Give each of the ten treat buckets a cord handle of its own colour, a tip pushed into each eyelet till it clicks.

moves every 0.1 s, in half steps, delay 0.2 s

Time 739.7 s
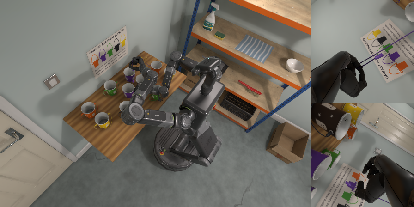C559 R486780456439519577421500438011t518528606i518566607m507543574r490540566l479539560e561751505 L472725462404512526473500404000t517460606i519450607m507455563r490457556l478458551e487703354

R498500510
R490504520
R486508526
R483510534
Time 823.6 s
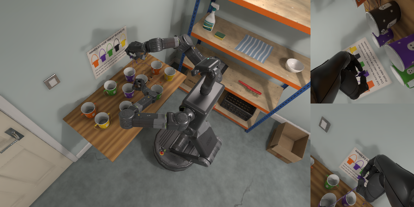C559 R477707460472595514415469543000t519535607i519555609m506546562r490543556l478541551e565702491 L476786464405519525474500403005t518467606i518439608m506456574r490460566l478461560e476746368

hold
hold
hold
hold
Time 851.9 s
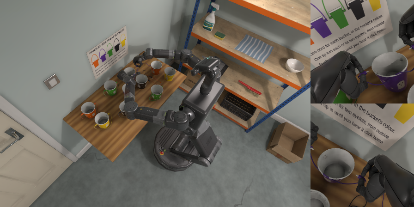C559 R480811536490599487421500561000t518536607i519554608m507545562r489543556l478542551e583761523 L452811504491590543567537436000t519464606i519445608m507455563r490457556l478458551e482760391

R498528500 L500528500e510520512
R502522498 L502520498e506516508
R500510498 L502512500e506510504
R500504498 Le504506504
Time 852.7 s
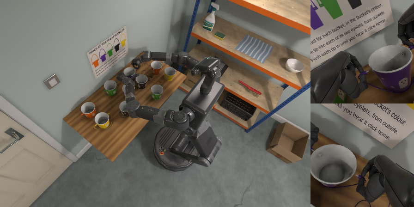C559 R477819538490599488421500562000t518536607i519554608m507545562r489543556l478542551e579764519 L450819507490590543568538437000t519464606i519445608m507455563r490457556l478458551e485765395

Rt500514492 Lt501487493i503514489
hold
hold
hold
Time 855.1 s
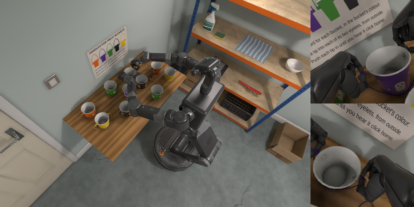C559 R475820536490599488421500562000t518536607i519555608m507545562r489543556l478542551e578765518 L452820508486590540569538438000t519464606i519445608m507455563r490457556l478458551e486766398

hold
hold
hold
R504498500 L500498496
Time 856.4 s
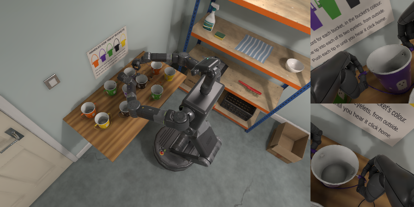C559 R477820536488598486424500565000t518536607i519555608m507545562r489543556l478542551e580765519 L451820507486590540569538438000t519464606i519445608m507455563r490457556l478458551e486766396

hold
R502498498
L502496500
L502494500
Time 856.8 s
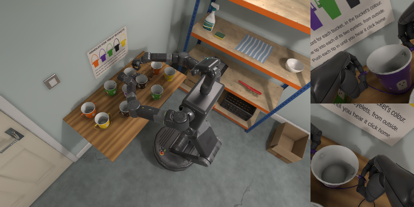C559 R477820536488598487424500566000t518536607i519555608m507545562r489543556l478542551e580765520 L451820507486590540569538438000t519464606i519445608m507455563r490457556l478458551e486766396

L502492502
R502498498 L504494504
L506496504
hold
R500498496 L504498500
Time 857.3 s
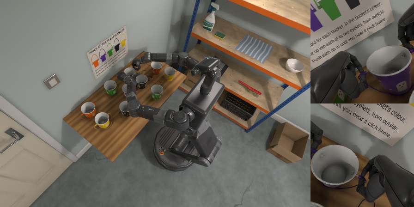C559 R477820536488598487424500566000t518536607i519555608m507545562r489543556l478542551e580766520 L451819508486590540569538438000t519464606i519445608m507455563r490457556l478458551e486766397

R498498494
R496498492
hold
R498498494
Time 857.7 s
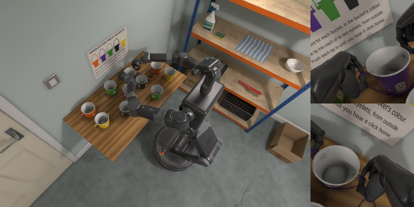C559 R477820535488598487424500566000t518536606i519555608m507545562r489543556l478542551e580766519 L451819508486590540569538438000t519464606i519445608m507455563r490457556l478458551e486766398

hold
L500496498
R502496498 L500498496
L498500494
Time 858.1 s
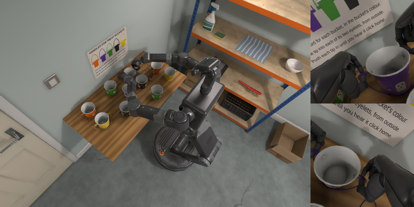C559 R476820535488598486424500566000t518536606i519555608m507545562r489543556l478542551e579766519 L451819508486590540569538438000t519464606i519445608m507455563r490457556l478458551e486766398

L500502494
R502498500 L500502496
hold
hold
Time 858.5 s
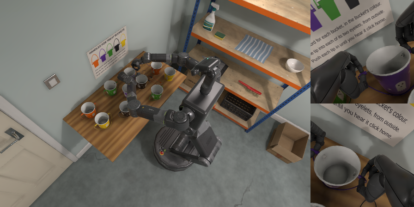C559 R476820535488598486424500565000t518536606i519555608m507545562r489543556l478542551e579766519 L451820508486590540569538438000t519464606i519445608m507455563r490457556l478458551e486766397

hold
L502496500
Lt501488494i503515489
L502496502
L504498502
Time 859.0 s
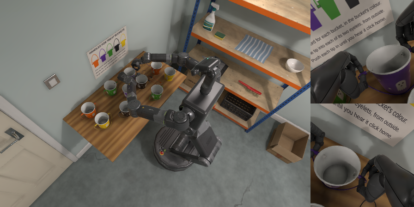C559 R476820535488598486424500566000t518536606i519555608m507545562r489543556l478542551e579766519 L451820508486590540569538438000t519464606i519445608m507455563r490457556l478458551e486766397

L506498502
L506498502
Rt500513493i503486490
hold
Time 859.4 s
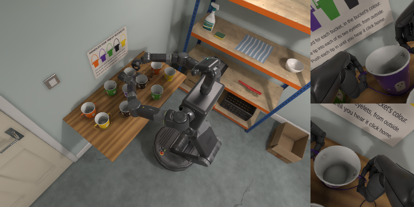C559 R476820535488598486424500566000t518536606i519555608m507545562r489543556l478542551e579766519 L451820508486590540569538438000t519464607i519445608m507455563r490457556l478458551e486766398

hold
R500496496500502500500t500516491i503484488 L504496500500498500500t502485492i504517487
R500496496500504500500t500517490i503483487 L504494500500496500500t501484491i504517486e500492508
R498496494500504500500 L506496502500496500500
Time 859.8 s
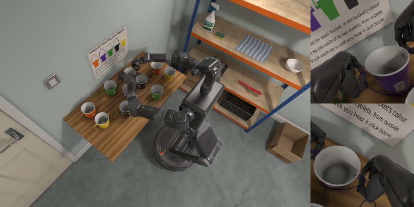C559 R476820535488598486424500566000t518536607i519555608m507545562r489543556l478542551e579766519 L451820509486590540569538438000t519464607i519445608m507455563r490457556l478458551e486766398

R496496490 L508496504
R494496488t502516490i503483487 L510496508
R492496486 L512496510
R490496486 L514496512
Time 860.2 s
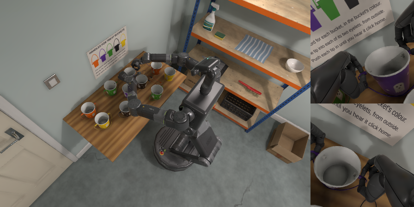C559 R476820535488598487426500567000t516536606i519555608m507545562r489543556l478542551e579766519 L452820509485591540571538440000t518464607i519445608m507455563r490457556l478458551e486765399

R490496484e486494492 L516496512
R492496486
hold
R498496490t504518489 L508496502t503482489i504517488
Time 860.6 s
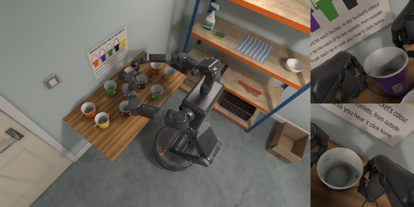C559 R475820534488598487426500568000t516536606i519555608m507545562r489543556l478542551e578765518 L453820510485591540571538440000t518464606i519445608m507455563r490457556l478458551e487766400

R498496492 L506496500
hold
hold
hold
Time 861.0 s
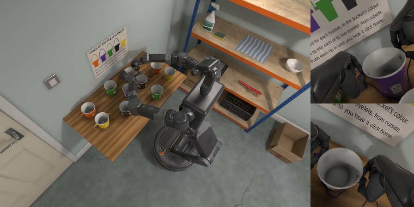C559 R475820534488598487426500568000t516536606i519555608m507545562r489543556l478542551e578765518 L453820510486591540571538440000t517463606i519445609m507455563r490457556l478458551e487766400

R500496492
hold
hold
R498498494
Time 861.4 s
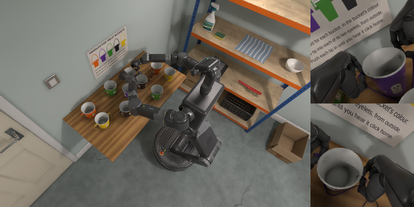C559 R475820534488598487426500568000t516536606i519555608m507545562r489543556l478542551e578765518 L453820510486591540571538440000t517463606i519445609m507455563r490457556l478458551e487766400

hold
hold
hold
hold
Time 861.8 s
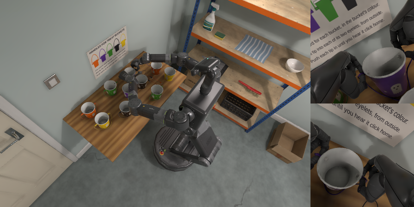C559 R475820534488598487426500568000t516536606i519555608m507545562r489543556l478542551e578765518 L453820510486591540571538440000t517463606i519445609m507455563r490457556l478458551e487766400

hold
hold
hold
hold
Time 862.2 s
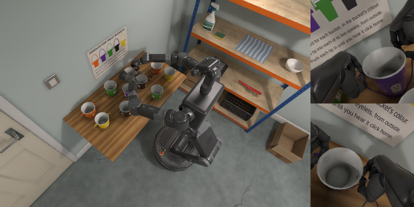C559 R475820534488598487426500568000t516536606i519555608m507545562r489543556l478542551e578765518 L453820510486591540571538440000t517463606i519445609m507455563r490457556l478458551e487766400

hold
hold
Rt504517490i504483489 Lt502488494i503513492
Rt503516491i503484490 Lt501496498i501504498
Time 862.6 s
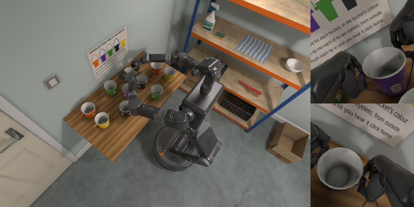C559 R475820534488598487426500568000t516536606i519555608m507545562r489543556l478542551e578765518 L453820510486591540571538440000t517463606i519445609m507455563r490457556l478458551e487766400

Rt503515491i503485490 Lt500501500i500499500
Rt503514492i503486490 Lt500502500
Lt500502500i500498500
Rt503513493i503487491 Lt500503501i499497500
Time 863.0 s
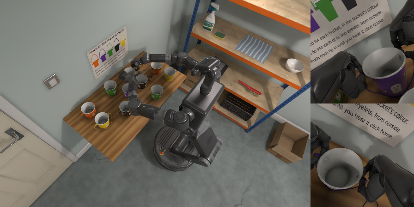C559 R475820534488598487426500567000t516536606i519555609m507545562r489543556l478542551e578765518 L453820511486591540570538440000t517464606i518444609m507455563r490457556l478458551e487766400

Lt500506500i499492499m500501502r500501502l500501501
Lt500507500i499491499m500501506r500500504
Lt500504500i499494499m500502507r500501503l501502505
Lm499501507r500502506l501501504
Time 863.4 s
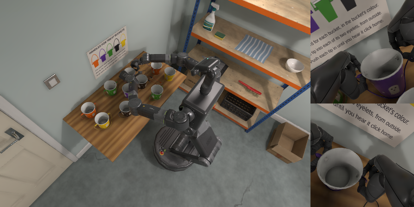C559 R474820533488598486426500567000t516536606i519555609m507545562r489543556l478542551e578765518 L454820511486591540570538440005t517467606i518440609m507455563r490457556l478459551e487766400

Rt503512493 Lm499500506r500501504
L500498496r500500504l500500502
R504496500 L498498496r500500502
L498498494m500500501r500500502l500500502
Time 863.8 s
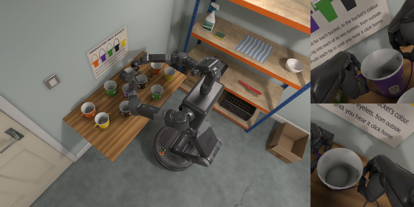C559 R474820533488598487426500567000t516536606i519555609m507545562r489543556l478542551e578765518 L454820511486591540570538440011t517471606i517434608m506457572r490459563l479460556e487766400

R504496502 L498496494l500500502
R504498500 Lr500500502
R504498500 L500496496r500501501
Ll501500501
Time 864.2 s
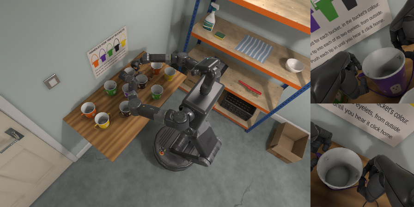C559 R475820533488598487426500567000t517536606i519554609m507545562r489543556l478542551e578765518 L453820510486591540570538440011t517471606i517434608m506457574r490459565l478460558e487766400

hold
hold
hold
hold
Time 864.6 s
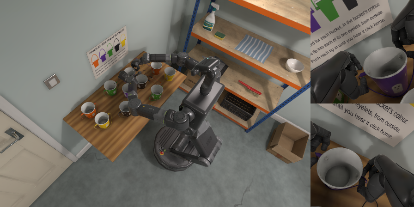C559 R475820534488598487426500567000t517536606i519554608m507545562r489543556l478542551e578765518 L453820510486591540570538440011t517471606i517434608m506457574r490460566l479460559e487766399

hold
Rt501512493i503488492
hold
hold
hold
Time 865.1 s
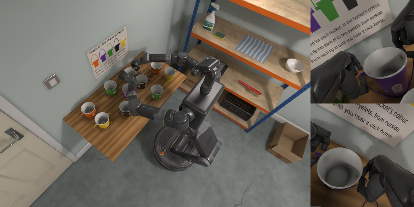C559 R475820534488598487426500567000t517536606i519554608m507545562r489543556l478542551e578765518 L453820510486591540570538440011t517471606i517434608m506457574r490460566l479460559e487766399

hold
hold
hold
hold
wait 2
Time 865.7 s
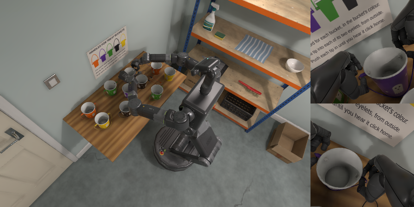C559 R475820534488598487426500567000t517536606i519554608m507545562r489543556l478542551e578765518 L453820510486591540570538440011t517471606i517434608m506457574r490460566l479460559e487766399

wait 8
Rt500509495i502490494
Rt500503498i501496498
Rt500499500i500501500
Rt500499500
Rt500498500i499502500
Rt500497501i499503500
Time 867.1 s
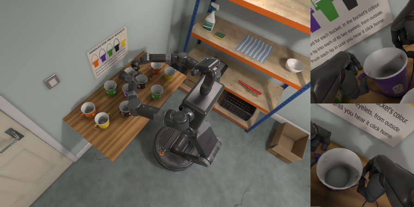C559 R475820534488598487426500567000t517535606i519555609m507545562r489543556l478542551e578765518 L453820510486591540570538440011t517471606i517434608m506457574r490460566l479460559e487766399

Rt500494500i499508499m500499502r500499501l500499501
Rt500493500i499509499m500499506r500499504
Rt501497500m500500507l500499503
Rm500500506r500499507l501498506
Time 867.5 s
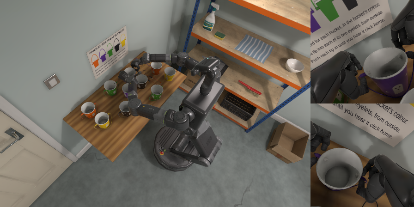C559 R475820534488598487426500567005t516531607i518559608m507545563r489542556l478542551e578765518 L453820510486591540570538440011t517471606i517434608m506457574r490460566l479460559e487766399

Rt501501500m500500506
Rr500499505l500500503
Rm500500503l500500502
R502494500 L500496498
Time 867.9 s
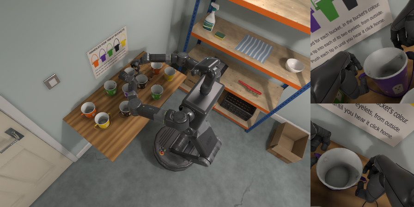C559 R475820534488598487426500567011t517528607i517566608m507544571r490541564l478539557e578765518 L453820510486591540570538440011t517471606i517434608m506457574r490460566l479460559e487766399

R504488500 L500492496
R504474502 L498482496
R506462502l501500501 L498470494
R508448500500496500500 L500454494500502500500
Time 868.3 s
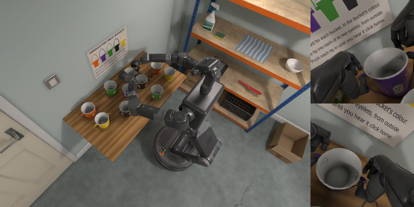C559 R475820534488598487426500567011t518528607i517566608m507544574r490540566l478539559e578765519 L453819510486591540570538440011t517471606i517434608m506457574r490460566l479460559e486765399

R514442496500492500500 L504446490498504500500
R520444490500484500500 L510444486498510502500
R526452486500474500500 L518452480496516502500e482456476
R532464479500466498500 L526462474492524502500
